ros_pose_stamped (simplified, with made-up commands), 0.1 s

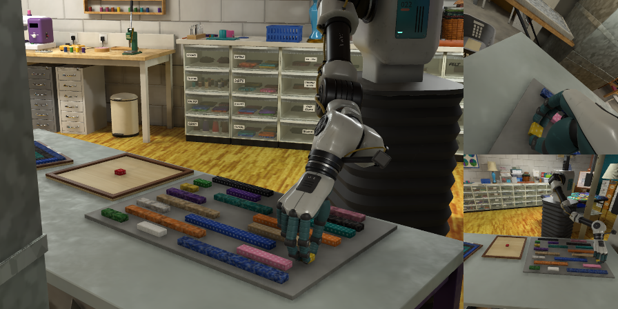R 629 -417 867, 2 -2 -100, 67 -74 2, 19, tips 15 30 125, 24 64 125, 7 64 126, -10 40 66, -21 39 60. Base. Camera 1561 -686 1316, -95 13 -27, 14 99 0
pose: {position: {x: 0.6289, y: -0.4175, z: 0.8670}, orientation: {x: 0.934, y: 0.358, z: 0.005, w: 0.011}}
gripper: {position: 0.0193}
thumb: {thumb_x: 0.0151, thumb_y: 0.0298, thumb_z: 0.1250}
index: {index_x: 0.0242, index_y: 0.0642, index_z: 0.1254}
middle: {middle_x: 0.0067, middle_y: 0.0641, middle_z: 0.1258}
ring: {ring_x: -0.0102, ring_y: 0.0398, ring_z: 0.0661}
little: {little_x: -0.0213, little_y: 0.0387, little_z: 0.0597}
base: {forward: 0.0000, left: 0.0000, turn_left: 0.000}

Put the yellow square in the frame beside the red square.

pose: {position: {x: 0.6289, y: -0.4175, z: 0.8668}, orientation: {x: 0.934, y: 0.358, z: 0.005, w: 0.010}}
gripper: {position: 0.0034}
thumb: {thumb_x: 0.0161, thumb_y: 0.0388, thumb_z: 0.1221}
index: {index_x: 0.0233, index_y: 0.0622, index_z: 0.1244}
middle: {middle_x: 0.0057, middle_y: 0.0601, middle_z: 0.1239}
ring: {ring_x: -0.0102, ring_y: 0.0399, ring_z: 0.0632}
little: {little_x: -0.0202, little_y: 0.0387, little_z: 0.0569}
base: {forward: -0.0002, left: -0.0001, turn_left: 0.000}
